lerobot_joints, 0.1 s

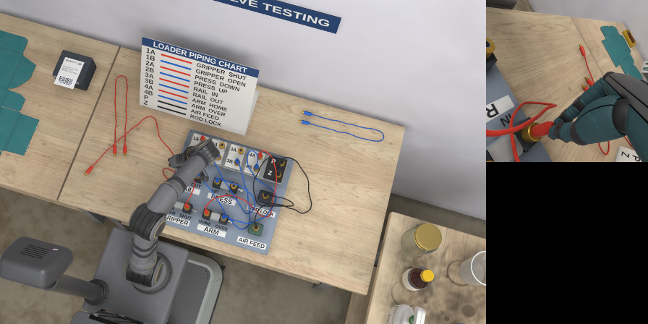R joints 0 19 -15 98 38 83 -134, 430 14 89, 9 2 -100, -28 96 0, 0, tips 13 33 106, 14 45 106, 5 37 56. Torso joints 494. Base. Camera -35 -333 1957, 28 7 -96, 30 -95 2
{"j1.pos": -0.2, "j2.pos": 18.5, "j3.pos": -15.1, "j4.pos": 98.5, "j5.pos": 38.5, "j6.pos": 83.2, "j7.pos": -134.2, "grip.pos": 0, "thumb_x.pos": 13.1, "thumb_y.pos": 32.7, "thumb_z.pos": 105.7, "index_x.pos": 13.8, "index_y.pos": 44.9, "index_z.pos": 105.9, "middle_x.pos": 5.2, "middle_y.pos": 37.3, "middle_z.pos": 55.7, "t1.pos": 493.8, "forward.pos": 0.0, "left.pos": 0.0, "turn_left.pos": 0.0}

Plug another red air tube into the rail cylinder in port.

{"j1.pos": -0.1, "j2.pos": 18.5, "j3.pos": -15.0, "j4.pos": 98.3, "j5.pos": 38.2, "j6.pos": 83.6, "j7.pos": -133.8, "grip.pos": 0, "thumb_x.pos": 12.1, "thumb_y.pos": 28.7, "thumb_z.pos": 104.7, "index_x.pos": 12.8, "index_y.pos": 49.9, "index_z.pos": 105.9, "middle_x.pos": 5.2, "middle_y.pos": 36.3, "middle_z.pos": 61.7, "t1.pos": 493.0, "forward.pos": -0.1, "left.pos": 0.1, "turn_left.pos": 0.0}
